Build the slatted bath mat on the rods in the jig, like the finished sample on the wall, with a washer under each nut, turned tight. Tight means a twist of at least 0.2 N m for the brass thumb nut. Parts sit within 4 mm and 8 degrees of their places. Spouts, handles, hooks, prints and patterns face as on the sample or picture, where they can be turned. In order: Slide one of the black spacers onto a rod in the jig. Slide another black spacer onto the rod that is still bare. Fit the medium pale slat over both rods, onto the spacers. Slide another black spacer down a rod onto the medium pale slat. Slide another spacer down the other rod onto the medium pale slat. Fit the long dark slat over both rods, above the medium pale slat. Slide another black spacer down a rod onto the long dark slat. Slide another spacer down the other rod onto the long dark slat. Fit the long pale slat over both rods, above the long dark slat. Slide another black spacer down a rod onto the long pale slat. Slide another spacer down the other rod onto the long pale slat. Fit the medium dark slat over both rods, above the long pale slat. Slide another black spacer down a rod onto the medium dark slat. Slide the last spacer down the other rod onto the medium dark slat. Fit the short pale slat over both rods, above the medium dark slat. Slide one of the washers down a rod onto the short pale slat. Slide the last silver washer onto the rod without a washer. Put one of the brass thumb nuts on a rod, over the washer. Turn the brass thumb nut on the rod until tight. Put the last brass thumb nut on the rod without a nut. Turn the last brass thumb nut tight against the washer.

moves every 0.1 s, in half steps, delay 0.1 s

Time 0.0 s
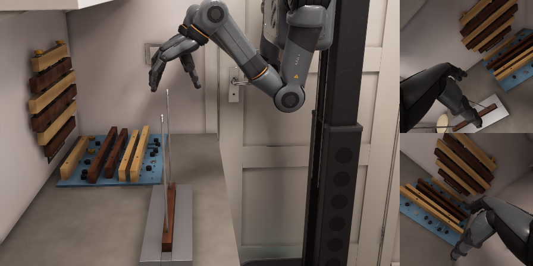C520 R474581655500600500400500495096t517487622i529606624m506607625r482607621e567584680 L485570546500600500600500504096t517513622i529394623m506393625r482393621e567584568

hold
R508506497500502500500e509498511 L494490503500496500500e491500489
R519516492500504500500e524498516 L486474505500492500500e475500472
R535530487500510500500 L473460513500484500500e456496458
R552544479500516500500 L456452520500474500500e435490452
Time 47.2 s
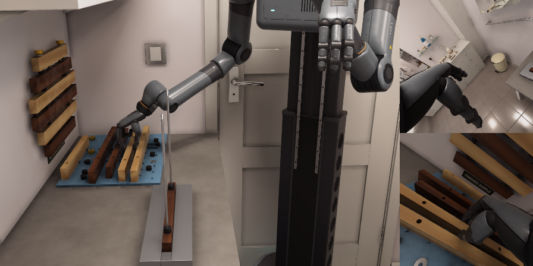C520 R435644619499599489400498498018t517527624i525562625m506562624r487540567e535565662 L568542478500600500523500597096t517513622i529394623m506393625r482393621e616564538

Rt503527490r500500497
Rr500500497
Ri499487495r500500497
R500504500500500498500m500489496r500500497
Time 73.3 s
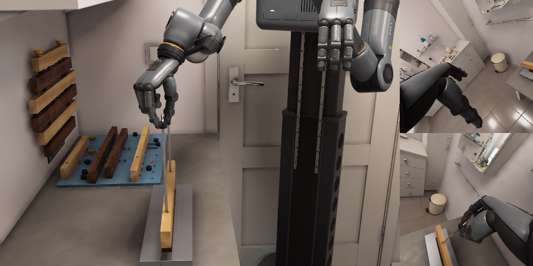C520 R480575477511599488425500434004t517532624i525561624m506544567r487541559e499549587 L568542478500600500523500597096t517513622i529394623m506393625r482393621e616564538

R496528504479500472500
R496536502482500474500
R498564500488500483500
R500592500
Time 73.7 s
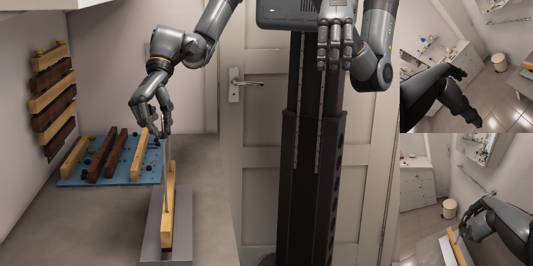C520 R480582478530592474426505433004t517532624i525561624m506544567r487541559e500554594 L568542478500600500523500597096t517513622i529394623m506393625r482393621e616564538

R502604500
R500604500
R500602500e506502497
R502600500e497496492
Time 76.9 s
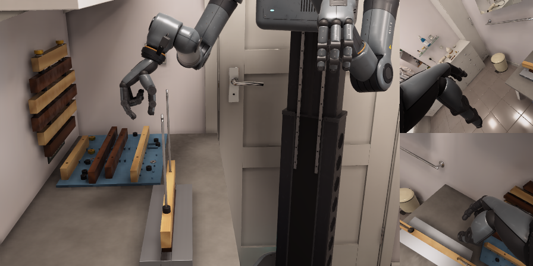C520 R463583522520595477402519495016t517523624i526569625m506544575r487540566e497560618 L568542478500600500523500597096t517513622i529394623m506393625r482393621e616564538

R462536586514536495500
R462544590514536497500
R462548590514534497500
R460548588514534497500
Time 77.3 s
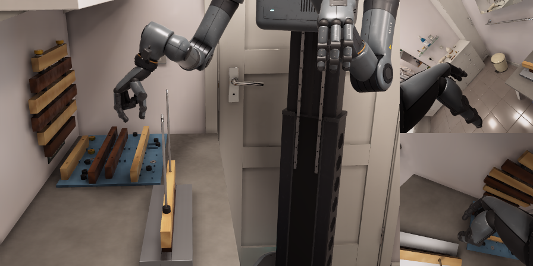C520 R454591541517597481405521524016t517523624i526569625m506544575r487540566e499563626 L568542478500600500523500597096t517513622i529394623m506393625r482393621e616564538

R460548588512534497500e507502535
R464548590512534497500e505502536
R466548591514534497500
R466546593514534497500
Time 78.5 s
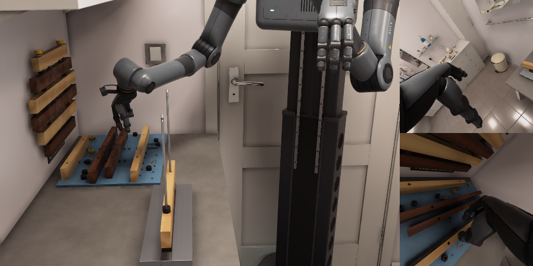C520 R436620604515599496453511588016t517523624i526569625m506544575r487540566e507564646 L568542478500600500523500597096t517513622i529394623m506393625r482393621e616564538

R499532602512530497500
R506530604510528497500
R510528604510528499500
R512528605510528499500e511494529
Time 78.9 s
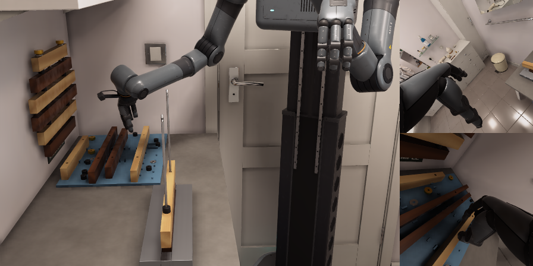C520 R436628627517599499474505597016t517523624i526569625m506544575r487540566e510564651 L568542478500600500523500597096t517513622i529394623m506393625r482393621e616564538

R512526605510526497500e507492530
R512524605510524497500e506492526
R513526603510524497500e506492524
R510528604508522499500
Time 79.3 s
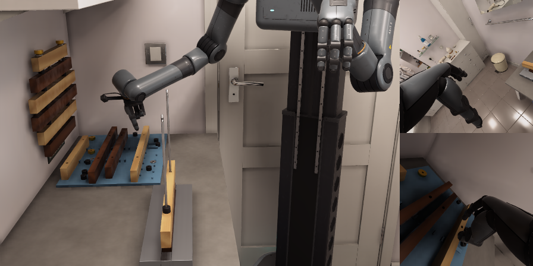C520 R439633651519598503494498600016t517523624i526569625m506544575r487540566e512562657 L568542478500600500523500597096t517513622i529394623m506393625r482393621e616564538

R502530604508522499500
R487532596506518499500
R469534581504508500500
R463530560502502500500
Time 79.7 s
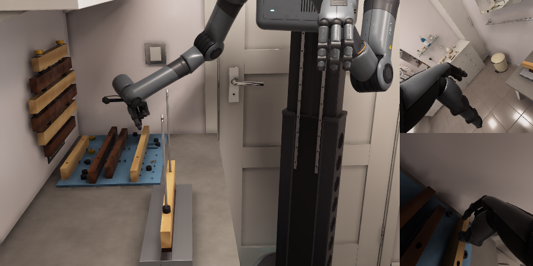C520 R437641673521598504509494599016t517523624i526569625m506544575r487540566e509560659 L568542478500600500523500597096t517513622i529394623m506393625r482393621e616564538

R469522535
R479512516
R490504505
R498500502
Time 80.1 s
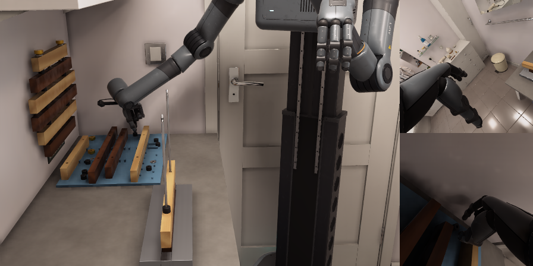C520 R431645681521598505510493599016t517523624i526569625m506544575r487540566e500558655 L568542478500600500523500597096t517513622i529394623m506393625r482393621e616564538

hold
hold
hold
hold
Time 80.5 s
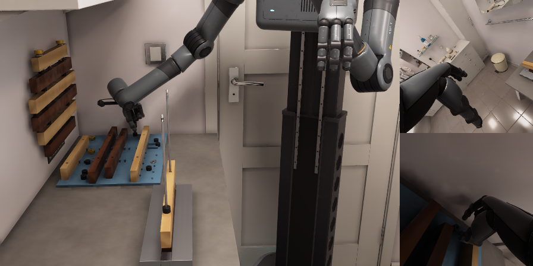C520 R431645681521598505509493599016t517523624i526569625m506544575r487540566e500558655 L568542478500600500523500597096t517513622i529394623m506393625r482393621e616564538

R500512498
R500524500
R500528500
R500524498
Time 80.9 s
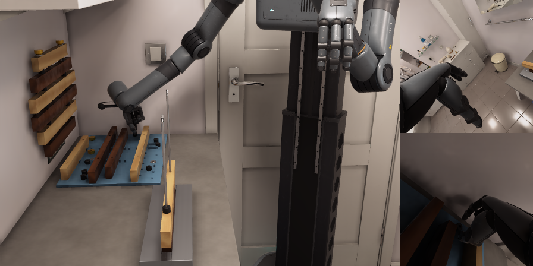C520 R431648681521598505509493599016t517523624i526569625m506544575r487540566e498558652 L568542478500600500523500597096t517513622i529394623m506393625r482393621e616564538

R500512498
R500502500
R500500502
Rt500506500i500496500
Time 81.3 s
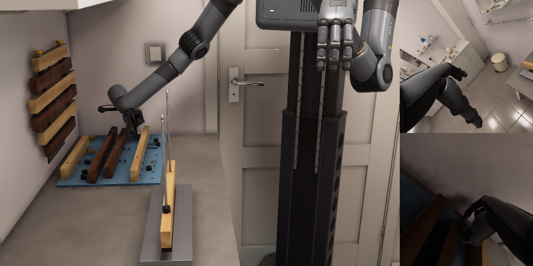C520 R431651681521598505509493599016t517523624i526569625m506544575r487540566e496557649 L568542478500600500523500597096t517513622i529394623m506393625r482393621e616564538

hold
Ri500496500
Rt500505500i500495500
Rt500504500
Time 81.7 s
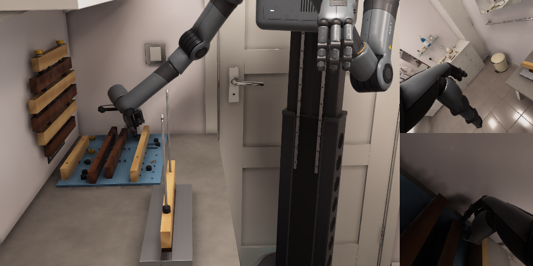C520 R431651681521598505509493599008t517529624i525565625m506544575r487540566e496557649 L568542478500600500523500597096t517513622i529394623m506393625r482393621e616564538

Rt500504500i500495500
Rt500501500i500499500
Rt501505498i500495498m500500498r500500499
Rm500500497r500500497
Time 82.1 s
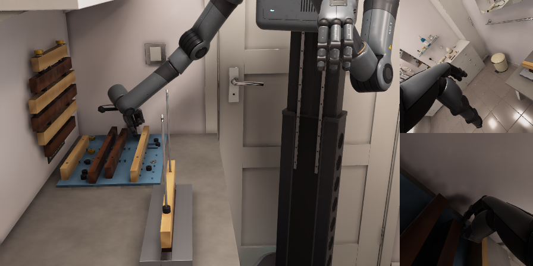C520 R431651681521598505509493599005t517531624i525562625m506544575r487540566e496557649 L568542478500600500523500597096t517513622i529394623m506393625r482393621e616564538

Rt500506498i499494498m500500497
Rm500500497r500500497
Rm500500497r500500497
Rt502506499m500500497
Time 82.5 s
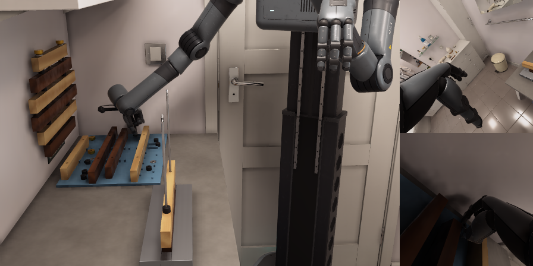C520 R431651681521598505509493599004t516532623i525561625m506544571r487540563e496557649 L568542478500600500523500597096t517513622i529394623m506393625r482393621e616564538

R500490500
R500472500m500500498r500501498
R503452490500496500500
R510432473500490500500
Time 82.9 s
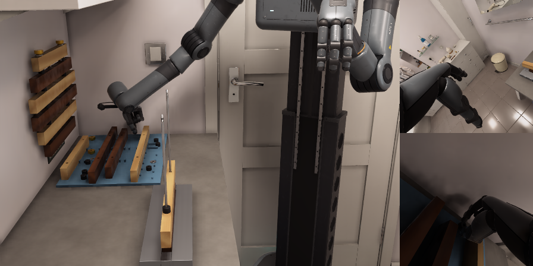C520 R431647680520598505509493599003t517532623i525561625m506544568r487541560e498558652 L568542478500600500523500597096t517513622i529394623m506393625r482393621e616564538

R518426450500482498500e553502551
R525436423500472498500e552502541
R530448409500466500500
R530452409500464500500
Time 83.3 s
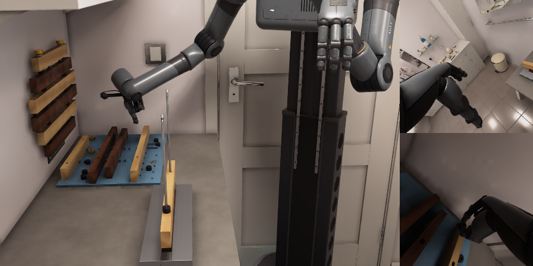C520 R435632667519598509492493599003t517532623i525561625m506544567r487541559e510559663 L568542478500600499523500597096t517513622i529394623m506393625r482393621e616564538

R530454411500462498500
R528456413500462498500
R528458415500462498500e513494515
R527458417500462498500e505492516
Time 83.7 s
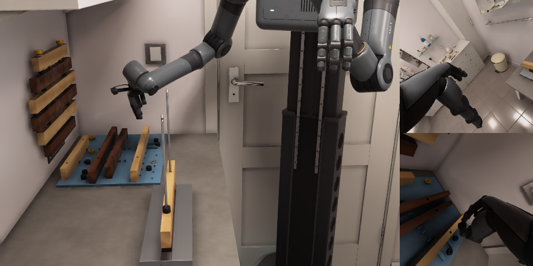C520 R442622648516598514464492593003t517532623i525561625m506544567r487541559e517559667 L568542478500600500523500597096t517513622i529394623m506393625r482393621e616564538

R527458421498462500500
R523460426498462500500
R522464432500462498500
R522466436500464498500
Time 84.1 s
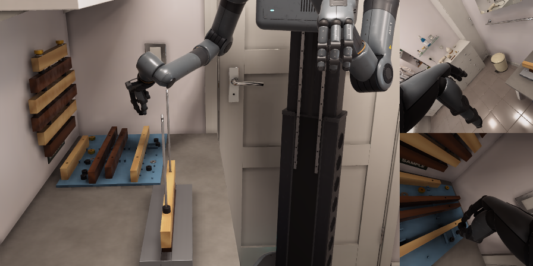C520 R448613631511598518438492578003t517532623i525561625m506544567r487541559e519558670 L568542478500600500523500597096t517513622i529394623m506393625r482393621e616564538

R520468438500464500500
R520466438500462500500e483488510
R520466436500462500500e479488508
R520466436498462498500e480490502
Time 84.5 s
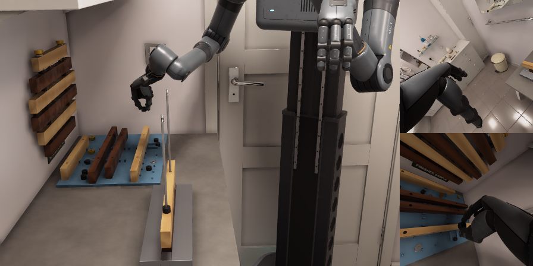C520 R452605617505598521419492558003t517532623i525561625m506544567r487541559e516556671 L568542478500600500523500597096t517513622i529394623m506393625r482393621e616564538

R522466436498464498500e480492500
R522466438500464500500
R520466438500462500500
R520466436498462500500
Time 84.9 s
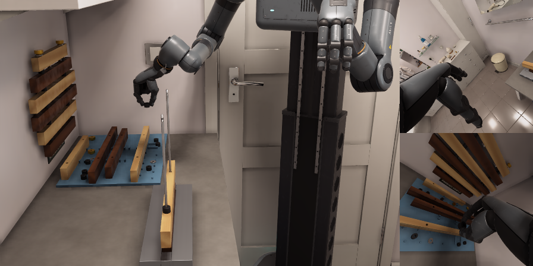C520 R457598603500598522406492532003t517532623i525561625m506544567r487541559e511554671 L568542478500600500523500597096t517513622i529394623m506393625r482393621e616564538

R522466438500462500500
R522464438500464500500
R521466440500464498500e466492485
R521466440500462498500
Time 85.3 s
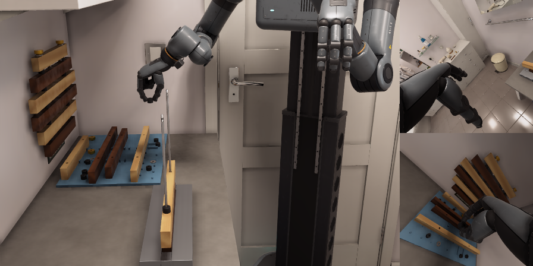C520 R462590589493598521400492504003t517532623i525561625m506544567r487541559e505553668 L568542478500600500523500597096t517513622i529394623m506393625r482393621e616564538

R520464436498462500500
R524462432498462500500
R525458425500462498500
R527456421500464498500
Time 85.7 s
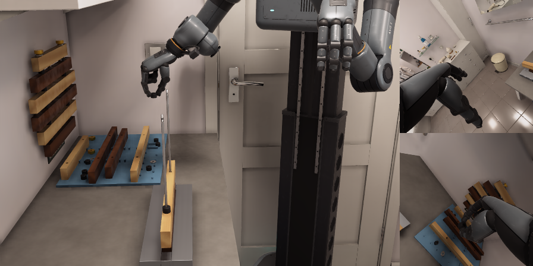C520 R467582575488598518404492474003t517532623i525561625m506544567r487541559e498552663 L568542478500600499523500597096t517513622i529394623m506393625r482393621e616564538

R527456419500464500500
R527454419498462500500e463496443
R527454417498462498500e464494439
R528452415500462498500
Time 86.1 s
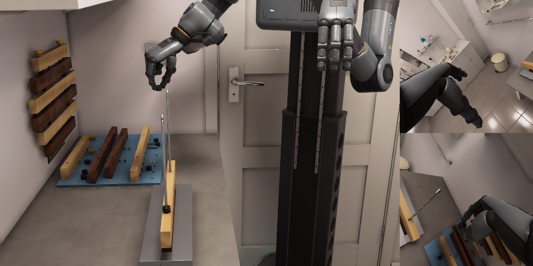C520 R473572557483597514415493448003t517532623i525561625m506544567r487541559e490552651 L568542478500600500523500597096t517513622i529394623m506393625r482393621e616564538

R528454415500464500500
R527458419498466500500
R522474434498474500500
R514500461498486498500
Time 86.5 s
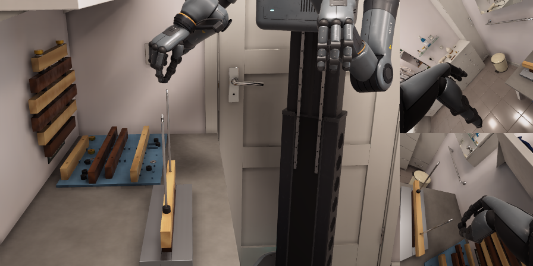C520 R478562538479597509432492428003t517532623i525561625m506544567r487541559e484551635 L568542478500600499523500597096t517513622i529394623m506393625r482393621e616564538

R507512483
R502508496500498500500
hold
hold
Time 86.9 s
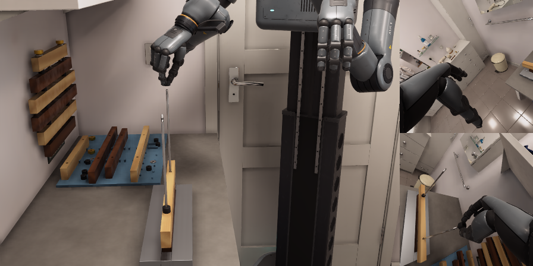C520 R480564535480598509435493425003t517532623i525561625m506544567r487541559e484551631 L568542478500600500523500597096t517513622i529394623m506393625r482393621e616564538

hold
R500506500498500500500
R498512500
R498514502
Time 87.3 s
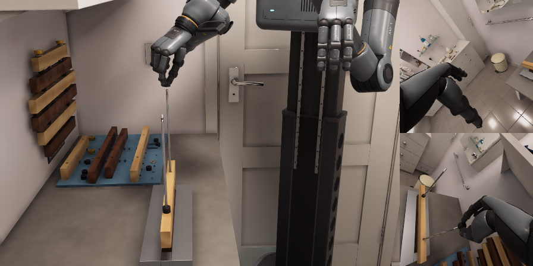C520 R480565534480598508435492425003t517532623i525561625m506544567r487541559e484551631 L568542478500600500523500597096t517513622i529394623m506393625r482393621e616564538

R500512502
R500510500
R500510500
hold
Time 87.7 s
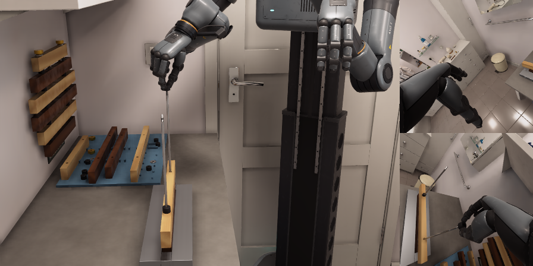C520 R479567535480598508435492425003t517532623i525561625m506544567r487541559e484552632 L568542478500600500523500597096t517513622i529394623m506393625r482393621e616564538

R500502500
hold
hold
R500514500500500496500
R500528502497500492500
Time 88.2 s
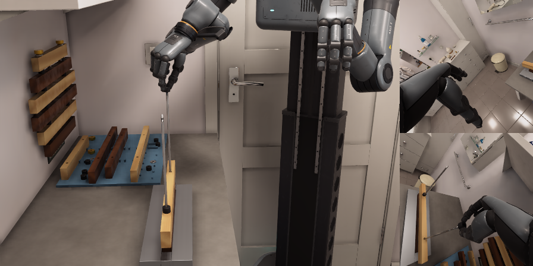C520 R480568535480598507435492425003t517532623i525561625m506544567r487541559e484552633 L568542478500600500523500597096t517513622i529394623m506393625r482393621e616564538

R496528504490500483500e509504531
R494522505483500473500e512504541
R494518505481500468500
R494518505481500468500
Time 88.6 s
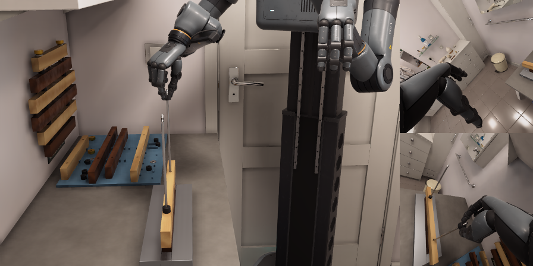C520 R479574535496600499434497425003t517532623i525561625m506544567r487541559e487553639 L568542478500600500523500597096t517513622i529394623m506393625r482393621e616564538

R494518505481500468500
R494520503481500468500
R494522503481500468500
R496526502483500469500
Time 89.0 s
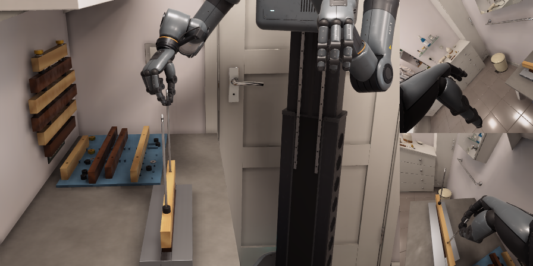C520 R479578535521597485434503425003t517533623i525561625m506544567r487541559e492555647 L568542478500600500523500597096t517513622i529394623m506393625r482393621e616564538

R496552502488500479500
R498582502493502491500
R500600500498502496500
R500606500
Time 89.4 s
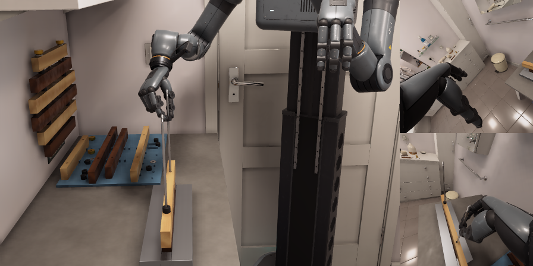C520 R479592535534591478434506425003t517533623i525561625m506544567r487541559e498558652 L568542478500600500523500597096t517513622i529394623m506393625r482393621e616564538

R502608500
R502606500
R500596500
R500582500t501504499i500496499
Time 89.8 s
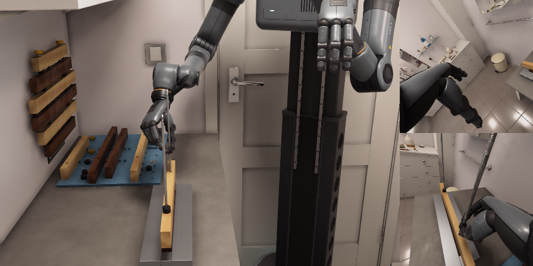C520 R479615535534591478434507425003t517533623i525561625m506544567r487541559e504561651 L568542478500600500523500597096t517513622i529394623m506393625r482393621e616564538

R500560500t500501500i500498500
R502538500t500499500i500501500
R502516500t500499500i500501500
Rt500498500i500502500
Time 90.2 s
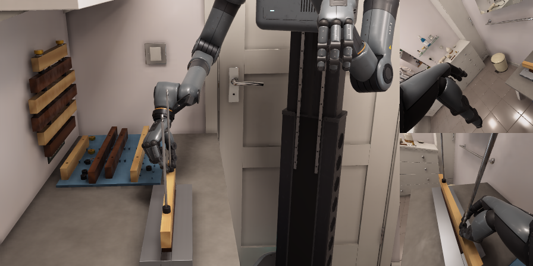C520 R479627535534591477434506425005t517531624i525562625m506544567r487541559e507564648 L568542478500600500523500597096t517513622i529394623m506393625r482393621e616564538

R498500502500500500500t500498500i500502500
Rt500493500i500505500m500500501r500500501
Rt500493500m500500504r500499504
Ri500504500m500500506r500499505
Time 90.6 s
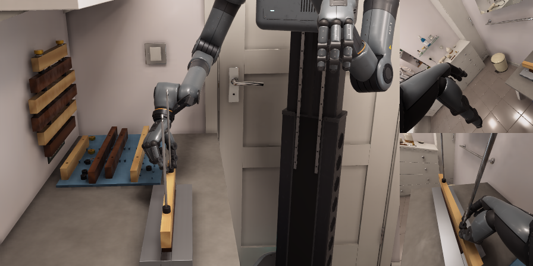C520 R479627535534591477434506425011t517527624i525566625m506544568r487541560e507564648 L568542478500600500523500597096t517513622i529394623m506393625r482393621e616564538

Rm500500505r500500505
R500494500m500500503r500500503
R494480503m500500502r500500502
R489468507
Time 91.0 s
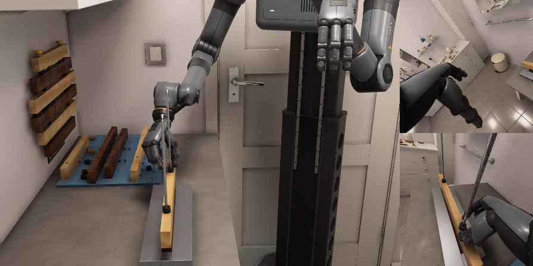C520 R479626535534591477434506425016t516523624i526569625m506543574r487540566e507564648 L568542478500600500523500597096t517513622i529394623m506393625r482393621e616564538

R489466507
R490472505
R494484503
hold
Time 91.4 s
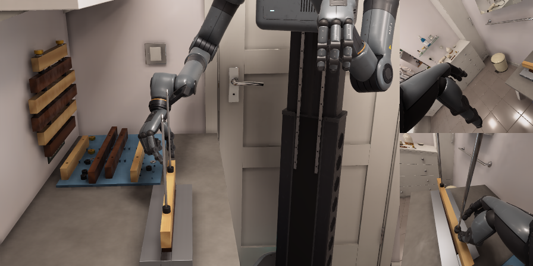C520 R476619536534591477434506425016t516523624i526569625m506543575r487540566e504562650 L568542478500600500523500597096t517513622i529394623m506393625r482393621e616564538

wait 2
Rt500498501i500503501m500500502
Rt500489502i501513502m500502515
Rt500477501i502524501m500516536
Rt501474499i503527499m500548545
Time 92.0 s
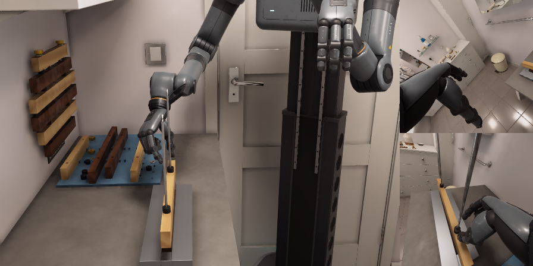C520 R476619536534591477434506425022t516520625i526574626m506543580r487540566e504562650 L568542478500600500523500597096t517513622i529394623m506393625r482393621e616564538

Rt501475497i502523497m500559532
Ri501513497m500540512
Rt500492498i501506498m500521500
Rm500509499
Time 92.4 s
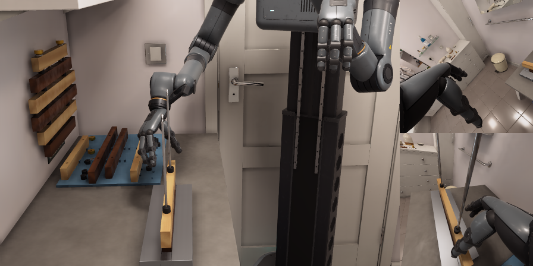C520 R476619536534591477434506425095t517489623i529603624m506598625r487540566e504562650 L568542478500600500523500597096t517513622i529394623m506393625r482393621e616564538

hold
R498500502t500505502i500498501m500497500
R491502513500502500500t500511501i499492501m500490500
R478502528500504502500t500512501i499489501m500488500
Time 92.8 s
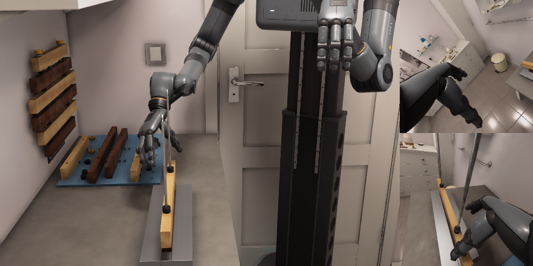C520 R476619536534591477434506425096t517488622i529606624m506606624r487540566e504561651 L568542478500600500523500597096t517513622i529394623m506393625r482393621e616564538

R463504552500510502500t500511500i499488500m500488500
R450506571502516502500t500506499i499489500m500488500
R443508584504520504500t499506499i499488500m500488500
R440508588504524504500t499510500i499488500m500488500e515482549
